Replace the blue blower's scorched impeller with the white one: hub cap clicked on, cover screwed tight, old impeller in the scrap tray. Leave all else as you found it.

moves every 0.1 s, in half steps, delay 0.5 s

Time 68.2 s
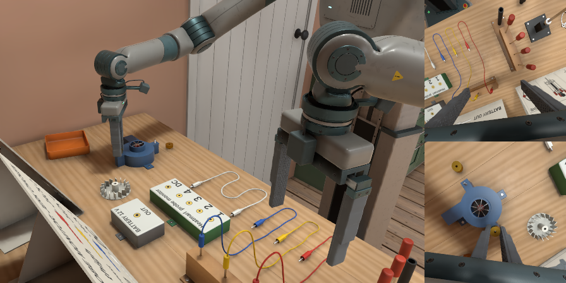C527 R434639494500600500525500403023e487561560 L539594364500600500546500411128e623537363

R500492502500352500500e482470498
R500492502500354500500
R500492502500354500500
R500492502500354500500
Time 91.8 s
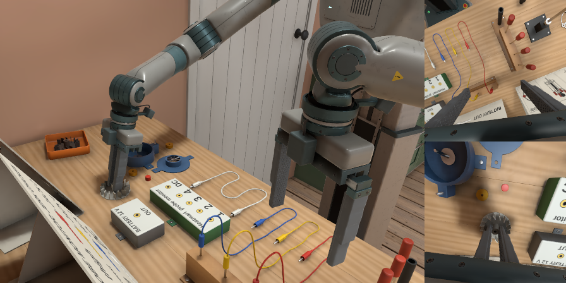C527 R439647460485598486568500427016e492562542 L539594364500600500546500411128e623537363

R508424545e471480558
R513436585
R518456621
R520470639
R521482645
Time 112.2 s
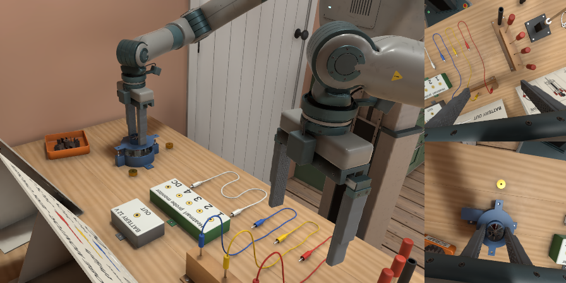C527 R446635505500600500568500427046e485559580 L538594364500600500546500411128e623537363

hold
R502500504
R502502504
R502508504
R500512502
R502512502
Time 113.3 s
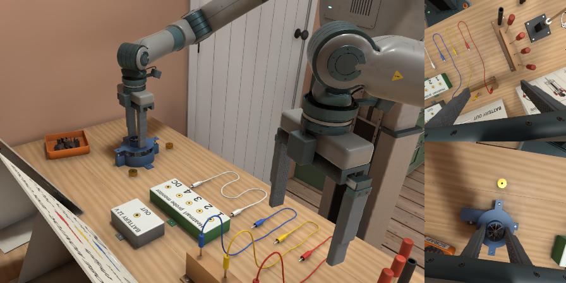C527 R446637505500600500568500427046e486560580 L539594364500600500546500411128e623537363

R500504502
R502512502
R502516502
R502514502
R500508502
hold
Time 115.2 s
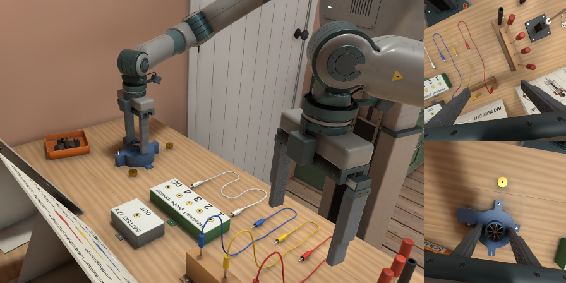C527 R446640505500600500571500429066e486560580 L539594364500600500546500411128e623537363

R506528402500414500500
R506544425500414500500
R504556453500414500500
R502556484498428502500
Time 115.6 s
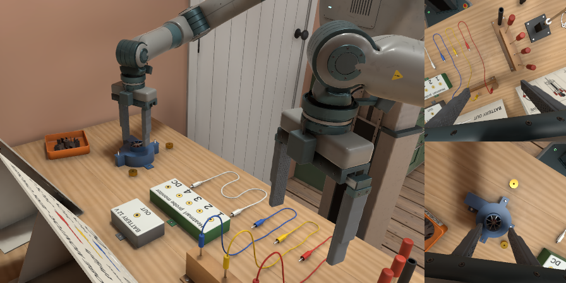C527 R446632498500600500594500466040e483555573 L539594364500600500546500411128e623537363

R502546498498454502500
R500528502
R502514502
hold
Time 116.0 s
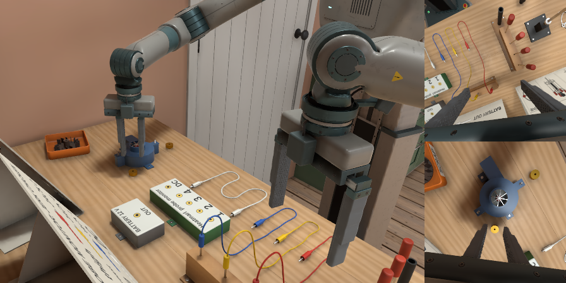C527 R447636484501600500600499508040e483555560 L539594363500600500546500411128e623537363

hold
hold
hold
R501508504
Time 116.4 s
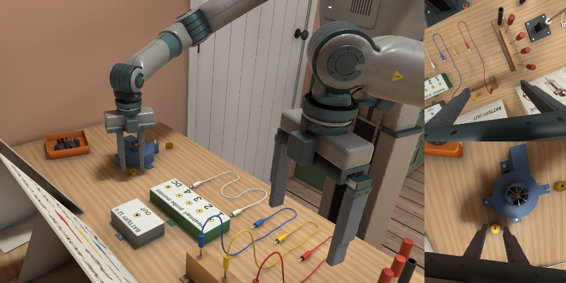C527 R447644481500600500592500539040e484556555 L539594364500600500546500411128e623537363

R501518504
R502524502
R502520502
hold
hold
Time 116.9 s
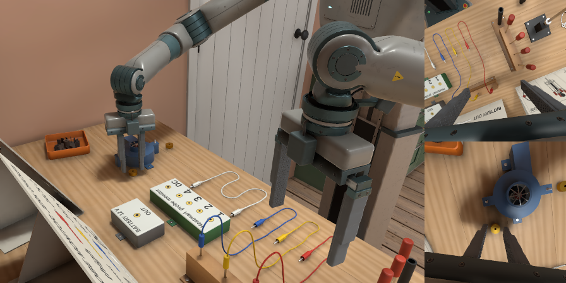C527 R447645481500600500592500539040e485557555 L539594364500600500546500411128e623537363

R500500502
R500500502500500500460
hold
R502498502
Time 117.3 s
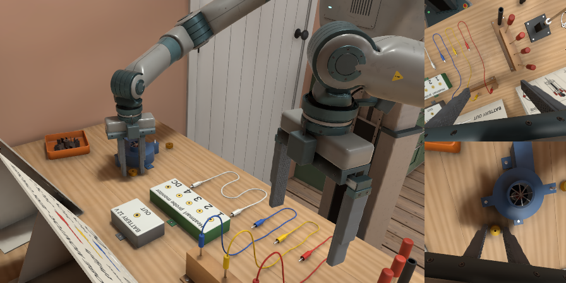C527 R447649481500600500592500539040e486558554 L539594364500600500546500411128e623537363

hold
hold
hold
hold
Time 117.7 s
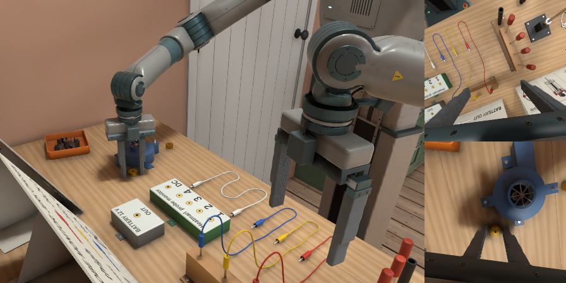C527 R447649481500600500592500539040e486558554 L539594364500600500546500411128e623537363

hold
R500472502500474500500e488480502
R500446502500446500500e477466511
R500422502500426500500e470454516
R497418508500418498500e470452518
R477424527500416498500e469448524
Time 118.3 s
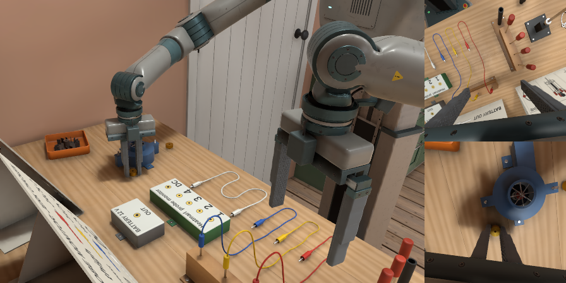C527 R447649481500600500592500539023e486558554 L539594364500600500546500411128e623537363

R452436551500416498500
R432464569500416498500
R427492576500420500500
R447516557500442500500
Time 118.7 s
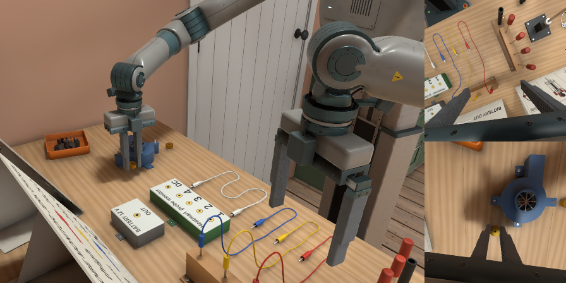C527 R447641481499600500577500563023e483554556 L539594364500600500546500411128e623537363

R470522532
R489516511
R499508504
hold
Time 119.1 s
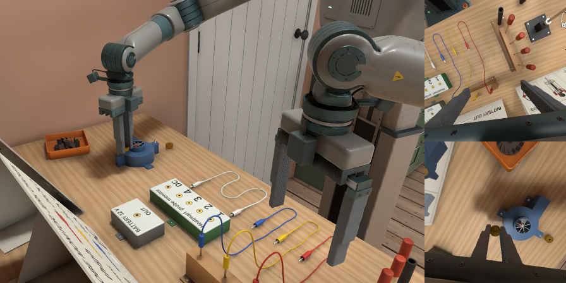C527 R438633490501600500534499594023e478545563 L539594364500600500546500411128e623537363

hold
hold
R502500504
R502504502
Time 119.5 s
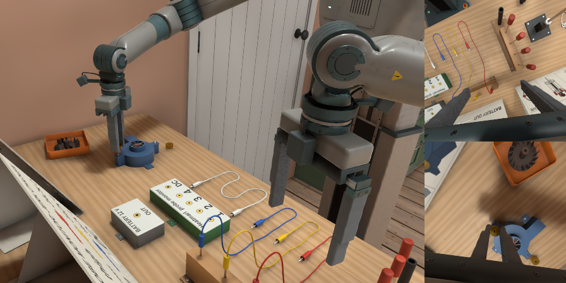C527 R434636494500600500521500598023e478545564 L538594364500600500546500411128e623537363

R502508502
R502512502
R502516502
R502518502
hold
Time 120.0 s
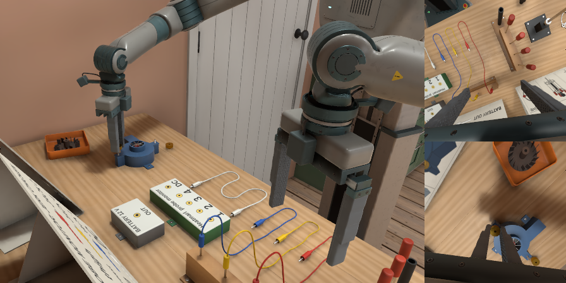C527 R434636494500600500521500598023e478546564 L539594364500600500546500411128e623537363

hold
hold
R501500504500546500500
R501500504500594500500
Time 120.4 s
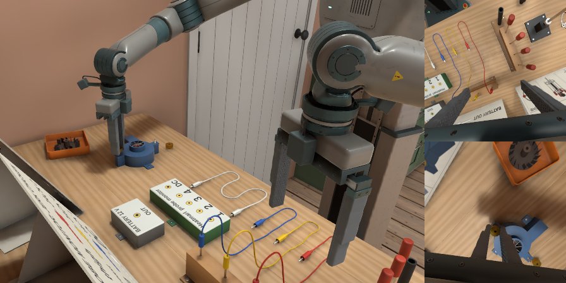C527 R434638494500600500521500598023e478547563 L539594364500600500546500411128e623537363

R501500504500632500500
R501500504500646500500
R501500504500652500500e509516493
R501500504500652500500
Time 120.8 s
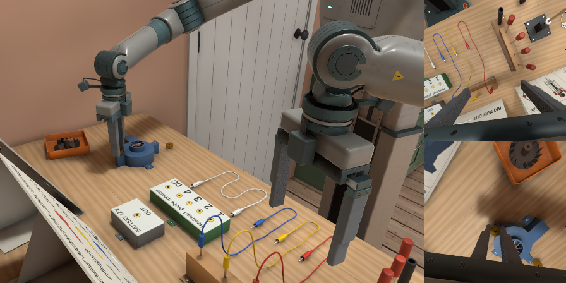C527 R434639494500600500525500597023e479548563 L539594364500600500546500411128e623537363

R501500504500652500500
R501500504500652500500
R501500504500652502500
R501500504500652500500e513518488
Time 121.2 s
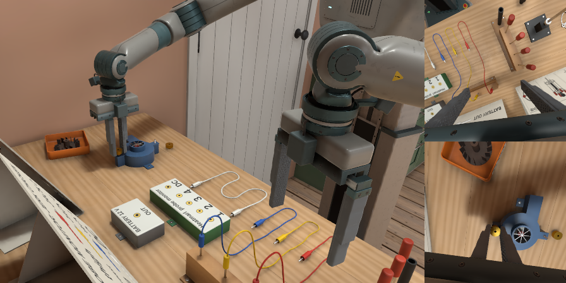C527 R434639494500600500586500552023e480551563 L539594364500600500546500411128e623537363

R501500504500652500500
R501500504500652500500
R501500504500652500500
R501500504500652500500
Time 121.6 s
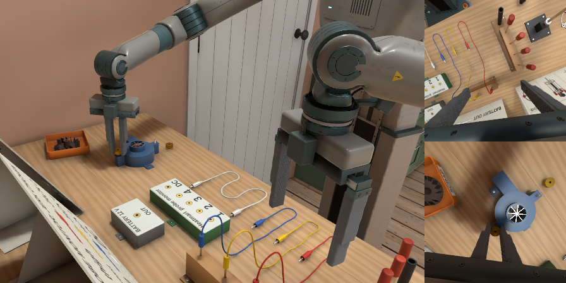C527 R434640494500600500598500480023e481553563 L539594364500600500546500411128e623537363

R501500504500652500500e514522482
R501500504500652500500
R501500504500652500500
R500500502500652500500
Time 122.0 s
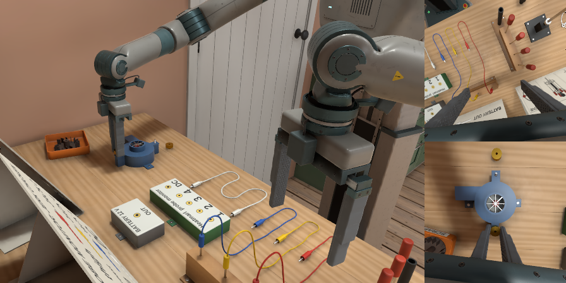C527 R434640494500600500539500408023e484557562 L539594364500600500546500411128e623537363

R500500502500652500500e517520478
R500500502500652500500
R500500502500650500500
R500500502500644500500
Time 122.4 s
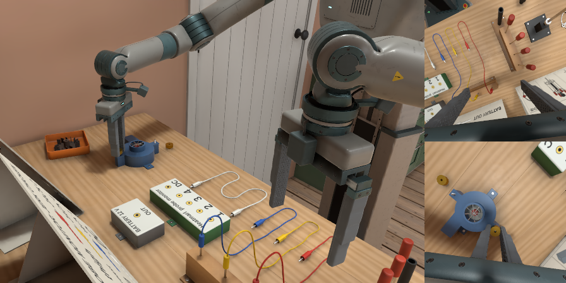C527 R434640494500600500456500410023e487561561 L539594364500600500546500411128e623537363

R501500504500604500500
R501500504500558500513
hold
hold
